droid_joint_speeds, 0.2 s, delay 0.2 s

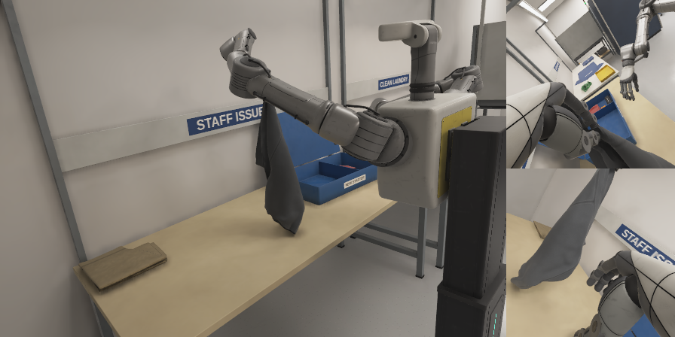R joints 29 103 -39 134 86 -17 8, 539 -333 1162, 23 22 -95, 70 63 32, 69, tips 12 9 134, 25 94 135, 6 94 135, -11 94 131. L joints 111 43 -71 61 140 -75 -41, 692 6 1447, 1 -19 -98, -1 98 -19, 0, tips 18 -49 132, 25 -61 136, 6 -59 134, -11 -55 132. Torso joints 839. Base. Camera -348 971 1549, 74 -60 -29, -65 -75 -11

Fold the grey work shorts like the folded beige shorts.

[0.04, -0.06, 0.01, 0.01, -0.18, -0.15, 0.20, 0.35, 0.000, 0.000, 0.000, 0.000, -0.006, 0.000, 0.000, 0.000, 0.000, 0.000, 0.000, 0.000, -0.19, 0.28, 0.00, 0.38, 0.01, 0.17, -0.07, 1.00, 0.000, 0.000, 0.000, 0.000, 0.000, 0.000, 0.000, 0.000, 0.000, 0.000, 0.000, 0.000, -0.001, 0.000, 0.000, 0.00]
